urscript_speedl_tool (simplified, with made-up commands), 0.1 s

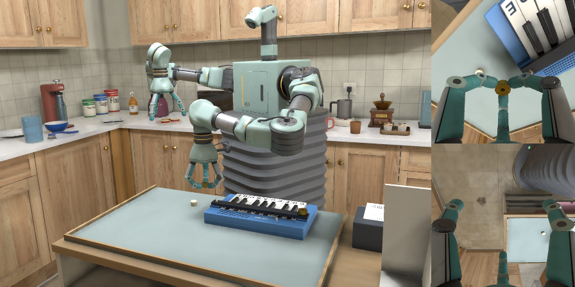R -222 228 1512, 0 100 0, 55 0 -83, 142, tips 0 -82 147, 71 41 147, -71 41 147. L -51 413 1132, -1 100 1, 84 1 -54, 21, tips 0 18 132, 16 -9 132, -16 -9 132. Base. Camera 505, -1 23 97, 100 4 0

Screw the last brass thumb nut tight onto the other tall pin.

right: speedl(in_tool([0.001, 0.003, -0.001, 0.00, 0.00, 0.00]), a=5)
right: rq_move(0)
right: set_thumb([0.000, 0.000, 0.000])
right: set_index([0.000, 0.000, 0.000])
right: set_middle([0.000, 0.000, 0.000])
left: speedl(in_tool([-0.043, 0.085, 0.064, 0.04, 0.03, -0.40]), a=5)
left: rq_move(245)
left: set_thumb([0.000, 0.000, 0.000])
left: set_index([0.000, 0.000, 0.000])
left: set_middle([0.000, 0.000, 0.000])
set_base([0.000, 0.000, 0.00])
